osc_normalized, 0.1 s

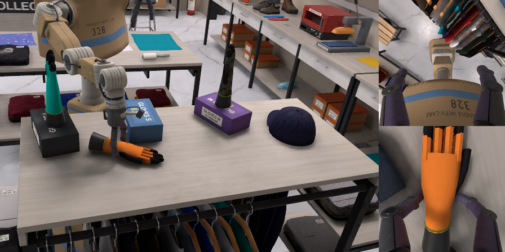R 547 -549 27, 15 -5 -99, 31 -94 9, 61, tips 0 -41 146, 0 36 146. L 285 -7 278, 0 0 -100, 0 -100 0, 126, tips 0 75 146, 0 -74 147. Camera 1145 -1428 747, -33 80 -50, 89 44 10

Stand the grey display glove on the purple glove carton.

[-0.004, -0.003, 0.025, 0.005, -0.017, -0.013, 0.31, 0.000, 0.000, 0.000, 0.000, 0.000, 0.000, 0.000, 0.000, 0.000, 0.000, 0.000, 0.000, -1.00, 0.000, 0.000, 0.000, 0.000, 0.000, 0.000]
